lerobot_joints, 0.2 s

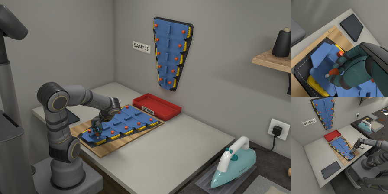R joints -25 -18 -28 140 33 61 -107, 286 84 51, -1 -1 -100, 2 100 -1, 11, tips 12 25 104, 18 49 105, 4 48 105. Torso joints 483. Base. Camera -379 -830 809, 66 60 -44, 69 -73 4
{"j1.pos": -25.1, "j2.pos": -17.8, "j3.pos": -27.5, "j4.pos": 139.6, "j5.pos": 32.9, "j6.pos": 61.2, "j7.pos": -107.3, "grip.pos": 13, "thumb_x.pos": 12.4, "thumb_y.pos": 25.5, "thumb_z.pos": 104.2, "index_x.pos": 18.1, "index_y.pos": 49.3, "index_z.pos": 104.9, "middle_x.pos": 3.9, "middle_y.pos": 47.9, "middle_z.pos": 105.2, "t1.pos": 482.6, "forward.pos": 0.0, "left.pos": 0.0, "turn_left.pos": 0.0}

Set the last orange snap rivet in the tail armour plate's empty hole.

{"j1.pos": -25.5, "j2.pos": -16.2, "j3.pos": -28.3, "j4.pos": 140.6, "j5.pos": 34.2, "j6.pos": 59.4, "j7.pos": -109.7, "grip.pos": 0, "thumb_x.pos": 13.4, "thumb_y.pos": 33.4, "thumb_z.pos": 102.3, "index_x.pos": 17.6, "index_y.pos": 44.8, "index_z.pos": 103.4, "middle_x.pos": 4.0, "middle_y.pos": 45.0, "middle_z.pos": 104.1, "t1.pos": 482.7, "forward.pos": -0.1, "left.pos": 0.0, "turn_left.pos": 0.0}
